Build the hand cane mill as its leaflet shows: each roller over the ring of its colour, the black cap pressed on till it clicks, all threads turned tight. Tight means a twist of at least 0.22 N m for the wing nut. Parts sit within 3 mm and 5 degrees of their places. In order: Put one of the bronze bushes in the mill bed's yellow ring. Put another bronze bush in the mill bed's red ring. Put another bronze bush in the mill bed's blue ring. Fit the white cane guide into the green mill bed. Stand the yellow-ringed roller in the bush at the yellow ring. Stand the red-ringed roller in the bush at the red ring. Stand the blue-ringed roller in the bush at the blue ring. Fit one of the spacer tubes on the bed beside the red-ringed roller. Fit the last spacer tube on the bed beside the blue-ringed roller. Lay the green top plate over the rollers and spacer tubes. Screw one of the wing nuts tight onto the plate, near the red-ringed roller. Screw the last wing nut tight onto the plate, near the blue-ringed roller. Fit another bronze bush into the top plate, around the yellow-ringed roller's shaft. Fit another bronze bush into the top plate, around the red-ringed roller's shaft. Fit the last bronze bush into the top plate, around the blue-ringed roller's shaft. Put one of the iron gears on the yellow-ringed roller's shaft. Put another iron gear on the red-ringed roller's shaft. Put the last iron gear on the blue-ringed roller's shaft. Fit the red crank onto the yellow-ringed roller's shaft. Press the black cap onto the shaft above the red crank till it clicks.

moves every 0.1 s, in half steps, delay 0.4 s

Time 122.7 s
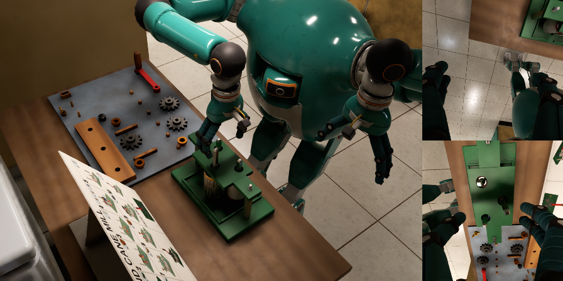C547 R508674418499600499420499440078t500451646i512546647m488546647e463624481 L575656389500600500429500570126t500575645i512426647m488426647e646620392

R395536561t500511500i500487500m500487500
R393542561t500512499i500494499m500494499
R393544561t500512499i500494499m500494499
R395546561t500509500i500499500m500499500e474520585
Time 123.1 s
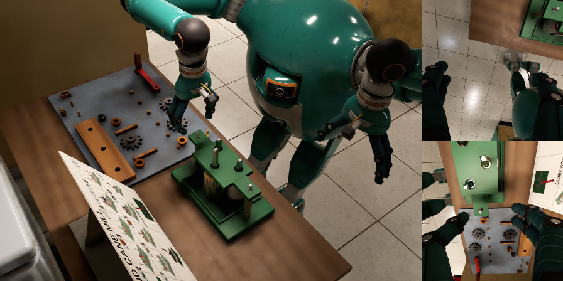C547 R486674432500600499420499439058t500458646i512533647m488533647e449628500 L575656389500600500429500570126t500575645i512426647m488426647e646620392

R397546560t500506498i500492498m500492498e482516580
R395546561500498502500t500502500i500498500m500498500e486520580
R395548561t500506499i500496499m500496499e491518571
R395546561t500516495i500490497m500490497
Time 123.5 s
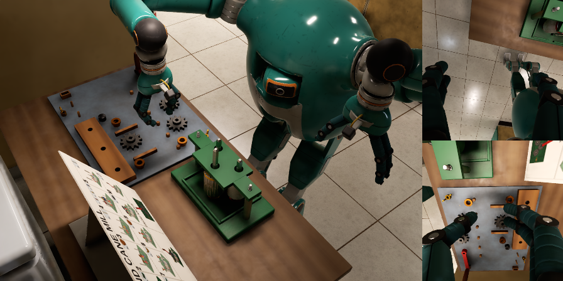C547 R462684445500600500421500439035t500471645i512523646m488524646e441634519 L575656389500600500429500570126t500575645i512426647m488426647e646620392

R395542561500498500500t500500501i500500501m500500501
R395542561t500507498i500494499m500494499
R393542561t500493503i500506502m500506502
R393542561i500505501
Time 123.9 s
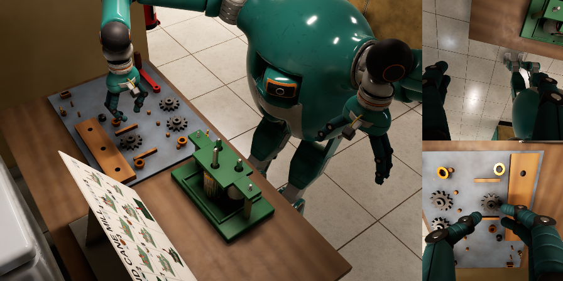C547 R440694459500600500422500438025t500477645i512519646m488519646e439637536 L575656389500600500429500570126t500575645i512426647m488426647e646620392

R396540563t500495502e502510524
R395538561500498502500e501510512
R397536560
R409532553
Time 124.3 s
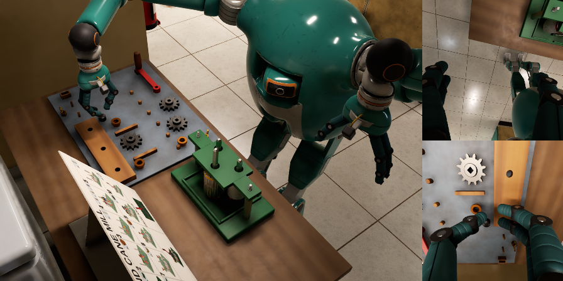C547 R416703473501600500422500437018t500482644i512516646m488517646e439642544 L575656389500600500429500570126t500575645i512426647m488426647e646620392

R424524544
R443518534
R460514524
R479508512
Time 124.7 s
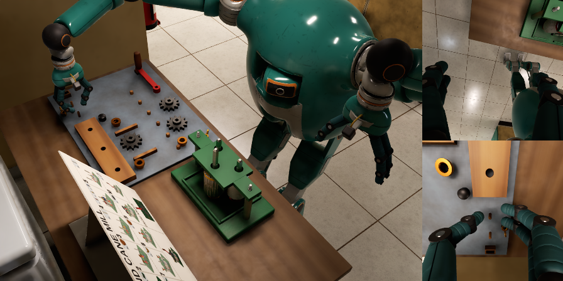C547 R394712486500600500423500437025t500478645i512521646m488520646e438645545 L575656389500600500429500570126t500575645i512426647m488426647e646620392

hold
R500498500500498500500
hold
hold
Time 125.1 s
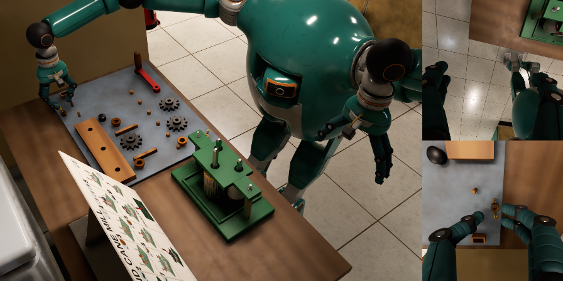C547 R383715493500600500423500436025t500478645i512521646m488520646e438648542 L575656389500600500429500570126t500575645i512426647m488426647e646620392

R500514498500498500500
R500528496500496500500
R500540498502496500500
R500544500
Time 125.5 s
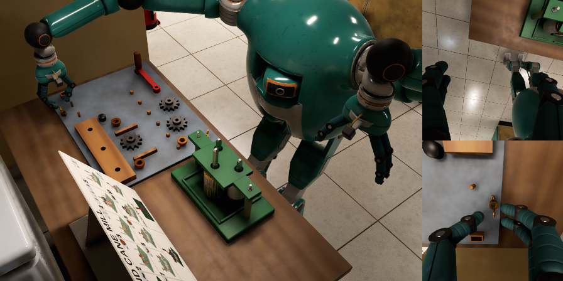C547 R382715493500600500423500436025t500478645i512521646m488520646e438648542 L575656389500600500429500570126t500575645i512426647m488426647e646620392

R500538500
R500526500
R502512500
R500504500
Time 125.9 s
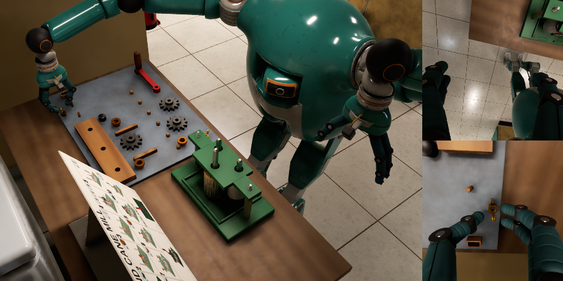C547 R382722493500600501425501434025t500478645i512521646m488520646e438652540 L575656389500600500429500570126t500575645i512426647m488426647e646620392

hold
hold
Rt500504500i500496500m500496500
Rt500505500m500495500
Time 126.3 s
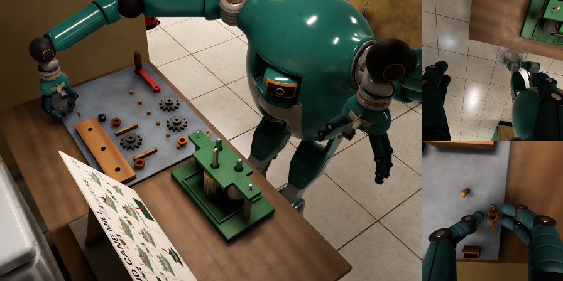C547 R382726493500600501425501434025t500478645i512521646m488520646e438654540 L575656389500600500429500570126t500575645i512426647m488426647e646620392

Ri500495500
Rt500505500i500501500m500495500
Rt500505500i500501500m500495500
Rt500505500m500495500
Rt500502500m500499500
Rt500505498i500495499m500496498
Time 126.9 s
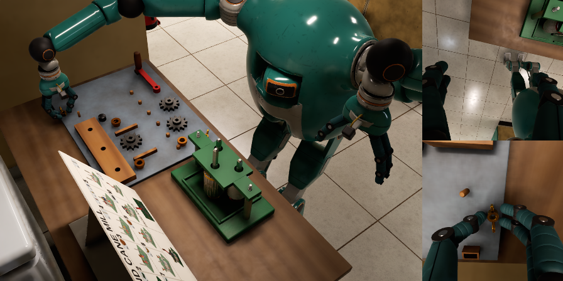C547 R382726493500600501425501434018t500482645i512519647m488517646e438654540 L575656389500600500429500570126t500575645i512426647m488426647e646620392

Rt500510495i500490497m500491496
Rt500514493i500488496m500488495
R500496500t500510495i500493497m500490496
R500476500t500507498i500496499
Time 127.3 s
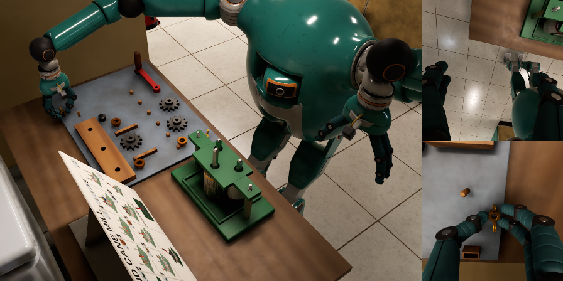C547 R382726493500600501425501434014t500486646i512520647m488514647e438654540 L575656389500600500429500570126t500575645i512426647m488426647e646620392

R502452498498498500500t500507498e501470508
R513430491500490500500
R530420481500480500500t500508497m500490497
R558426458500470500500
